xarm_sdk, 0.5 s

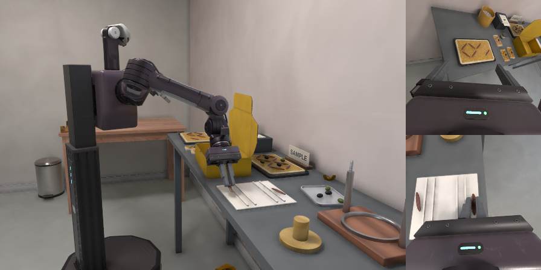R 156 -748 49, -22 -62 -75, -94 33 0, 10. L 470 224 233, 42 -66 -62, -65 -70 31, 110. Base. Camera -441 -1415 394, 58 79 -21, 81 -59 1
right.set_servo_cartesian([156.3, -747.5, 49.2, 180.0, -41.1, -109.2])
right.set_gripper_position(77)
left.set_servo_cartesian([469.7, 224.4, 232.9, 153.8, -46.2, -23.5])
left.set_gripper_position(850)
base.move(0.0, 0.0, 0.0)

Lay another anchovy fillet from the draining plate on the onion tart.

right.set_servo_cartesian([196.9, -697.2, 101.9, 180.0, -39.8, -90.4])
right.set_gripper_position(70)
left.set_servo_cartesian([469.3, 225.4, 232.9, 153.8, -46.3, -23.4])
base.move(-0.1, 0.0, 0.0)
